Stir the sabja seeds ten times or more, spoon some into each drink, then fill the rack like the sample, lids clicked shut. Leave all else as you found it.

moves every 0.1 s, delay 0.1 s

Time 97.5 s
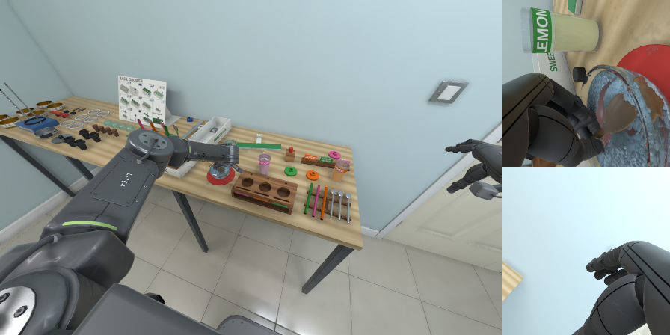C543 R616568321517585550528447580081t513490603i518589604m503590605r489590602l476588586e628547209 L457639399438579502493497400003t513470605i520455605m506455605r492464547l482465543e439563326 E519543

L501500498500500494500
L500499498500500494500
L500499498500500494500
L500499498500500495500
L500498498500500495500
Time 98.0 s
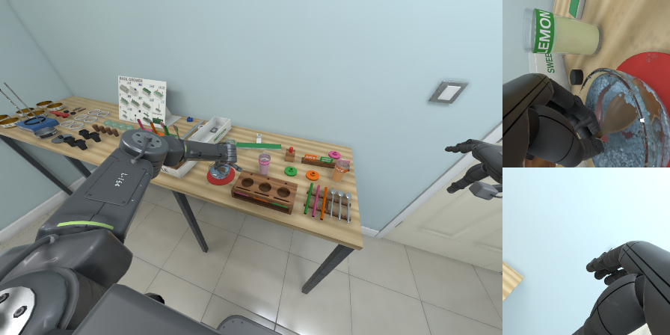C543 R616568321517585550528447580081t513490603i518589604m503590605r489590602l476588586e628547209 L457639399445583502493498400003t513470605i520455605m506455605r492464547l482465543e436562326 E519543

L500498498500500495500
L499498499499500494500
L499498499499500494500
L498498499499500494500
L499498498500500494500
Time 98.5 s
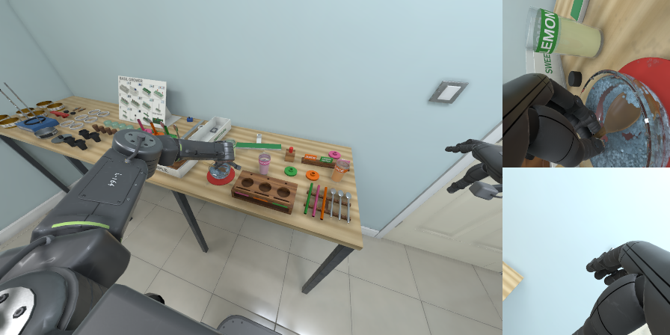C543 R616568321517585550528447580081t513490603i518589604m503590605r489590602l476588586e628547209 L457638399451587501493497400003t513470605i520455605m506455605r492464547l482465543e433562325 E519543

L499498498500500494500
L499498499500500494500
L498498499500500494500
L499497499500500493500
L499497499500500493500
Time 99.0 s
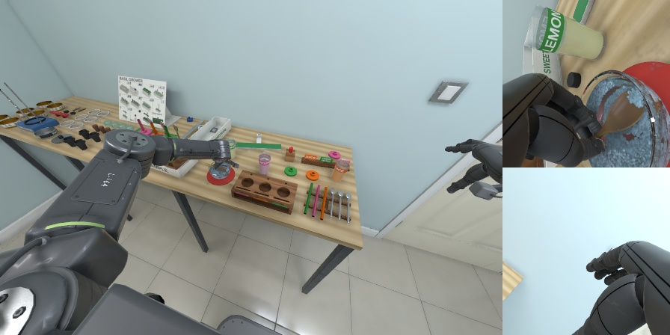C543 R616568321517585550528447580081t513490603i518589604m503590605r489590602l476588586e628547209 L458638399459591501492498400003t513470605i520455605m506455605r492464547l482465543e429561324 E519543

L498497499499500493500
L498498499499500494500
L498498499499500494500
L498498499500500494500
L498497499500500493500
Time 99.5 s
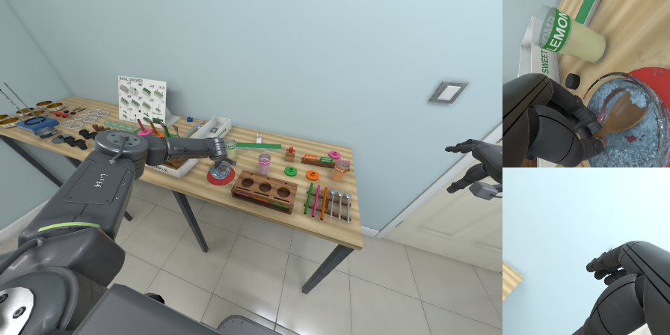C543 R616568321517585550528447580081t513490603i518589604m503590605r489590602l476588586e628547209 L457637399466594500492497400003t513470605i520455605m506455605r492464547l482465543e427561323 E519543

L498497499500500493500
L497496499500500493500
L497497499500500493500
L497497499500500493500
L497497499499500492500
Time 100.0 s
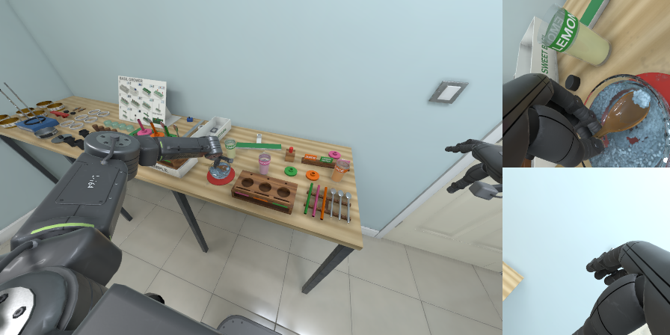C543 R616568321517585550528447580081t513490603i518589604m503590605r489590602l476588586e628547209 L457637399475597500492498400003t513470605i520455605m506455605r492464547l482465543e423561322 E519543

L496496499499500491500
L495494500499500488500
L493493500499500487500
L491491501499500485500
L490490501499500485500e485496492
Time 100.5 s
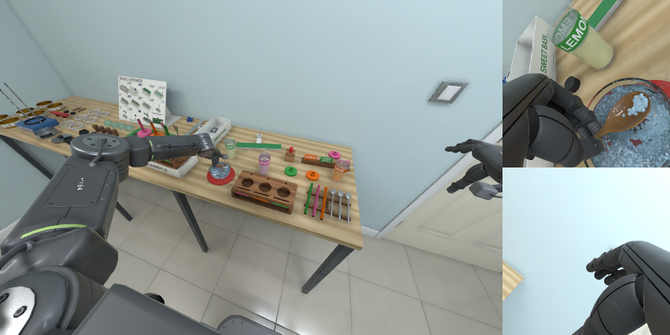C543 R616568321517585550528447580081t513490603i518589604m503590605r489590602l476588586e628547209 L456635399491600499492498400003t513470605i520455605m506455605r492464547l482465543e417561319 E519543

L492491501500500489500
hold
hold
hold
hold
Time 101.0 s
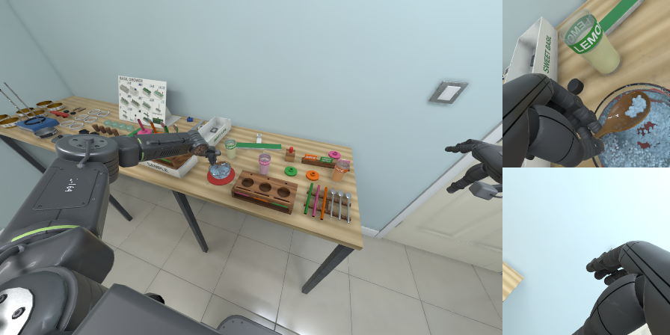C543 R616568321517585550528447580081t513490603i518589604m503590605r489590602l476588586e628546209 L454633399501600499491499400003t513470605i520455605m506455605r492464547l482465543e414560317 E519543

hold
hold
hold
hold
hold
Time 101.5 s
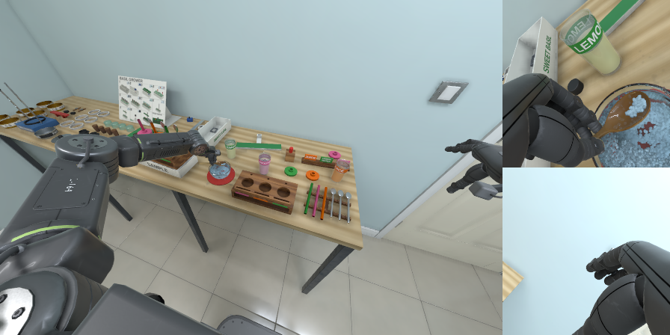C543 R616568321517585550528447580081t513490603i518589604m503590605r489590602l476588586e628547209 L454633399501600499492499400003t513470605i520455605m506455605r492464547l482465543e414560317 E519543

L500486498500497500500
L500473498500494500500
L500462499500492501500
L500462499500492501500
L500473499
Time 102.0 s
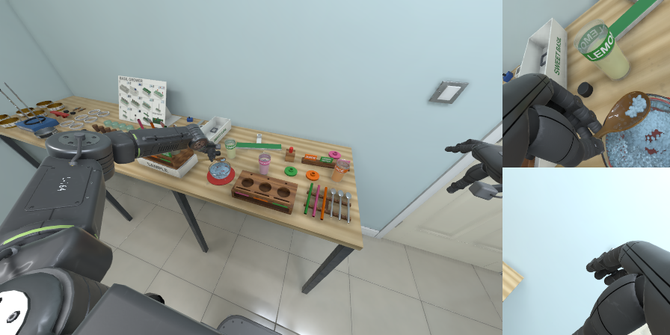C543 R616568321517585550528447580081t513490603i518589604m503590605r489590602l476588586e628547209 L454623399500600499499499400003t513470605i520455605m506455605r492464547l482465543e412556317 E519543

L500485499
hold
hold
hold
B501499500
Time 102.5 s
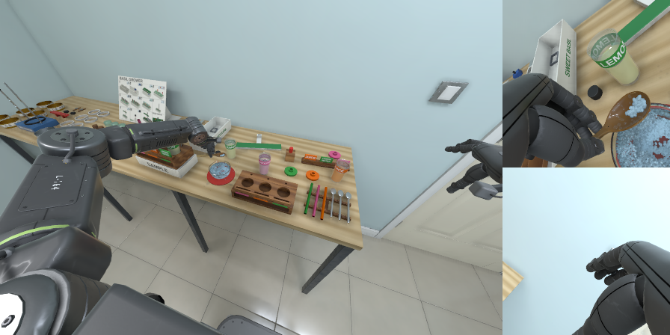C543 R616568321517585550528447580081t513490603i518589604m503590605r489590602l476588586e628546209 L454620399500600498501498400003t513470605i520455605m506455605r492464547l482465543e412555316 E519543

B507495500
L500499499 B518486500
B530477500
B540469499
B545465499
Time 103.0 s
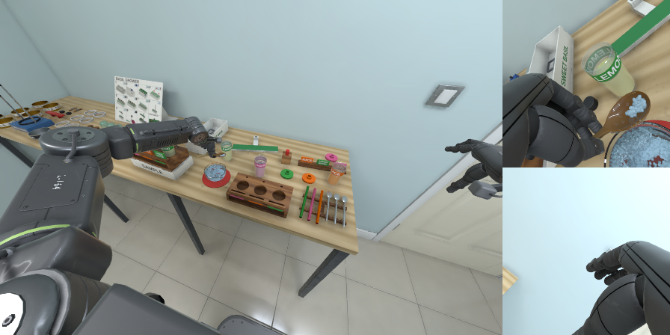C543 R617567322518585550527447580081t513490603i518589604m503590605r489590602l476588586e628546209 L455620400501600499501499400003t513470605i520455605m506455605r492464547l482465543e412555317 E519543

B547464499
B543467499
B535473499
B524481500
hold
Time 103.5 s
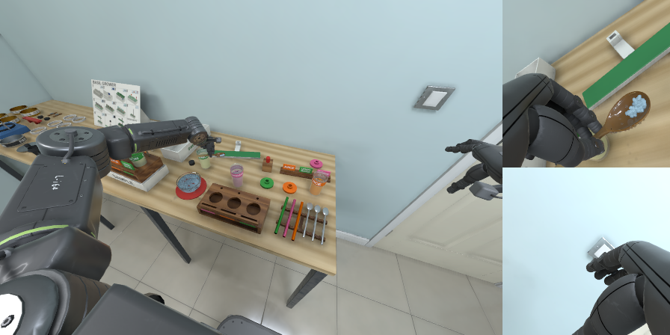C543 R615568321517585550528448580081t513490603i518589604m503590605r489590602l476588586e626547207 L453620399499600498501498400003t513470605i520455605m506455605r492464547l482465543e410555315 E519543

hold
hold
hold
hold
hold
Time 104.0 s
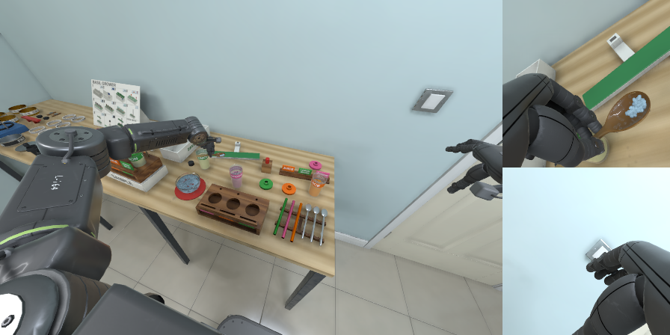C543 R616567321517585550527447580081t513490603i518589604m503590605r489590602l476588586e629547209 L455620400500600499501499400003t513470605i520455605m506455605r492464547l482465543e413555317 E519543

hold
hold
hold
hold
hold
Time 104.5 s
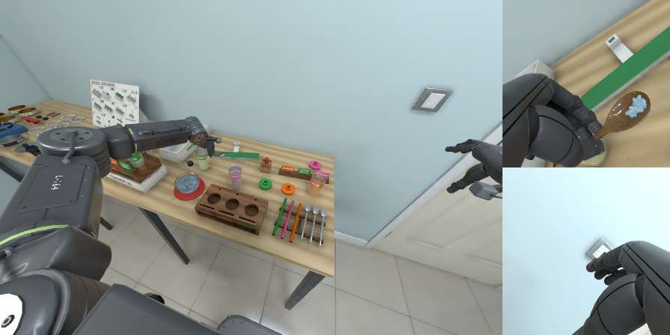C543 R616568321517585550528447580081t513490603i518589604m503590605r489590602l476588586e628547209 L454620399500600499501499400003t513470605i520455605m506455605r492464547l482465543e412555317 E519543

hold
hold
hold
L487491503500496500500
L475482507500491500500
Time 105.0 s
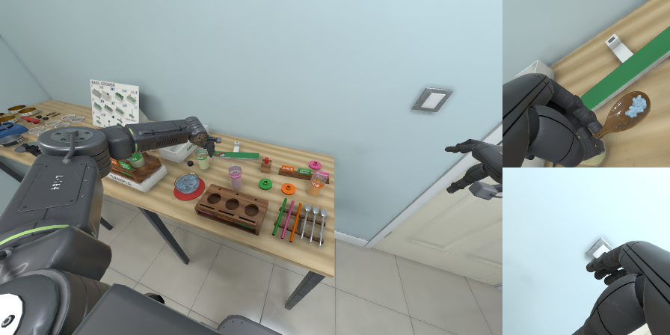C543 R616568321517585550528447580081t513490603i518589604m503590605r489590602l476588586e628547209 L454620399500600498501498400003t513470605i520455605m506455605r492464547l482465543e412555316 E519543

L462476512500487500500
L455477515500484500500
L450487517500483500500
L449498517501482500500
L452508515501483501500
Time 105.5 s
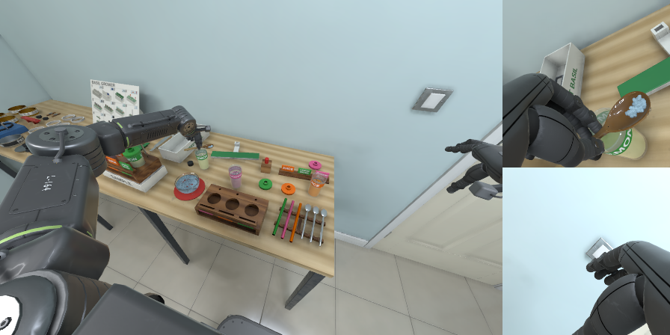C543 R616568321517585550528447580081t513490603i518589604m503590605r489590602l476588586e628547209 L437613406501600498522498402003t513470605i520455605m506455605r492464547l482465543e410554315 E519543

L459512513501485501500e508507506
L473510508500490501500e508504504
L486506504e507501504
hold
hold
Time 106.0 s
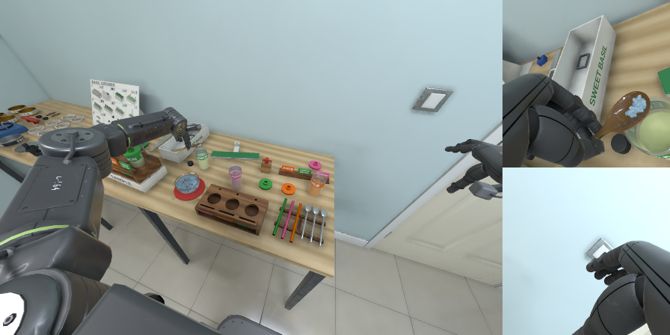C543 R616568321517585550528447580081t513490603i518589604m503590605r489590602l476588586e628547209 L426616409500600498535498406003t513470605i520455605m506455605r492464547l482465543e412556316 E519543

hold
hold
L502498498501500505500
L504498496502500510500
L505497496502501516500
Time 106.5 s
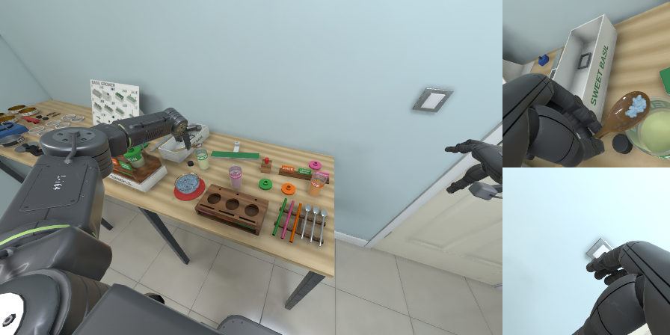C543 R616568321517585550528447580081t513490603i518589604m503590605r489590602l476588586e628547209 L426617409498600499535500406003t513470605i520455605m506455605r492464547l482465543e413555317 E519543

L506497496502502519500
L506498497502502521500
L506498498502502522500
L506497499502503523500
L506497500502503523500
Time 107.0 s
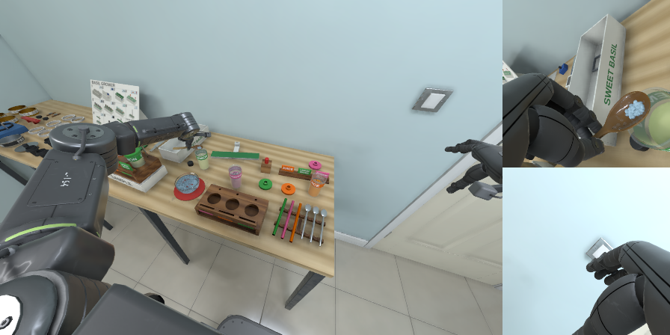C543 R616568321517585550528447580081t513490603i518589604m503590605r489590602l476588586e628547209 L427616408472596502532511406003t513470605i520455605m506455605r492464547l482465543e416554318 E519543

L506497499502504523500
L507497499502504523500
L507497499502505523500e522499509
L507497500501506523500
L507497500501507523500
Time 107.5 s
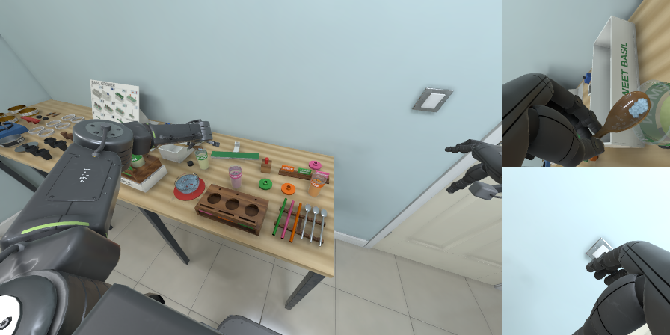C543 R616568321517585550528447580081t513490603i518589604m503590605r489590602l476588586e628546209 L429614409443582507521522405003t513470605i520455605m506455605r492464547l482465543e422554322 E519543

L507498500500507522500
L507498500500507522500
L507498500499507522500
L506498500500506520500
L505499499500505517500
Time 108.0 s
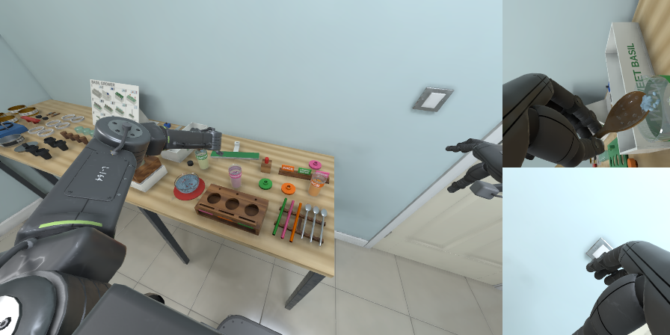C543 R616567321517585550528447580081t513490603i518589604m503590605r489590602l476588586e628546209 L431613410422561513504525403003t513470605i520455605m506455605r492464547l482465543e429554324 E519543

L503499499500504511500
hold
hold
hold
hold
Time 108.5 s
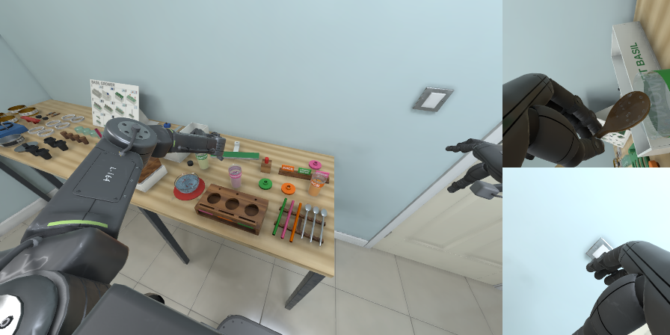C543 R616567321517585550528447580081t513490603i518589604m503590605r489590602l476588586e628546209 L432612410415551516496525403003t513470605i520455605m506455605r492464547l482465543e432555325 E519543

hold
hold
hold
hold
hold
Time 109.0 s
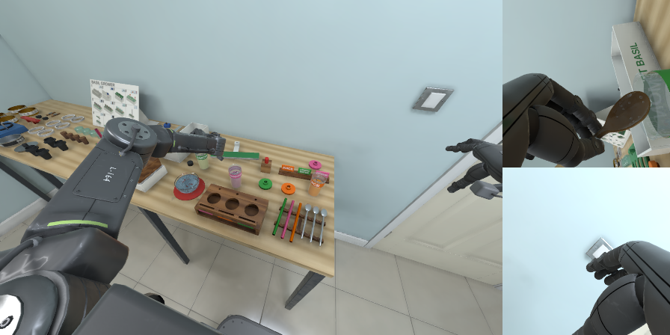C543 R616567321517585550528447580081t513490603i518589604m503590605r489590602l476588586e628546209 L432612410415551516496525403003t513470605i520455605m506455605r492464547l482465543e432555325 E519543

hold
hold
hold
hold
hold
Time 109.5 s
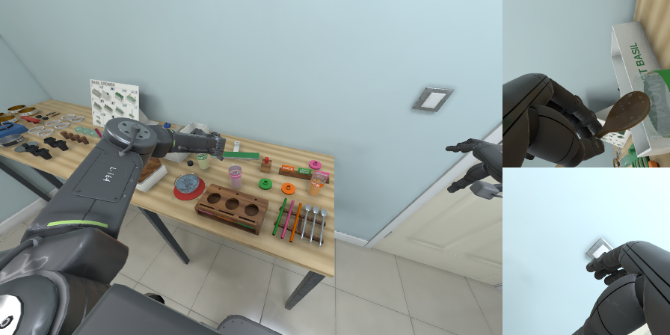C543 R616567321517585550528447580081t513490603i518589604m503590605r489590602l476588586e628546209 L432612410415551516496525403003t513470605i520455605m506455605r492464547l482465543e432555325 E519543

hold
hold
hold
L498495499500498495500
L496491498500496489500
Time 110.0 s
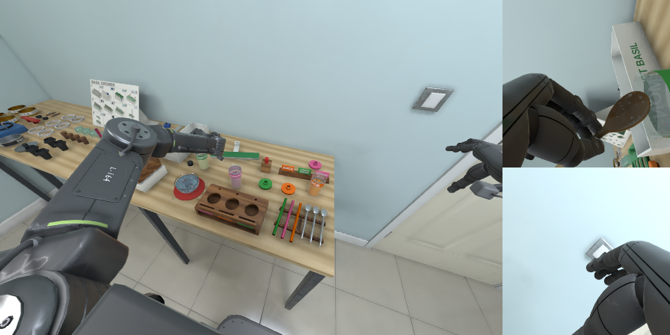C543 R616567321517585550528447580081t513490603i518589604m503590605r489590602l476588586e628546209 L432612410416551516496525403003t513470605i520455605m506455605r492464547l482465543e432555325 E519543

L493486498501494483500
L491484497501492479500
L489485495502490478500e483489494
L487487492503488479500e483489493
L483491488504486481500
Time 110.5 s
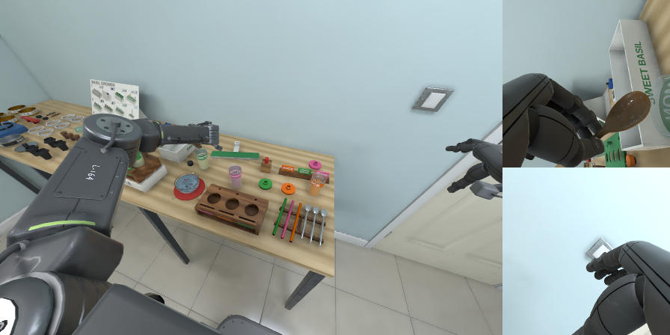C543 R616568321517585550528447580081t513490603i518589604m503590605r489590602l476588586e628547209 L429608408431572509515526404003t513470605i520455605m506455605r492464547l482465543e425551323 E519543

L481494485505483483500
L478497482505482485500
L478498481505481486500
L477500480506481486500
L478503480506480486500
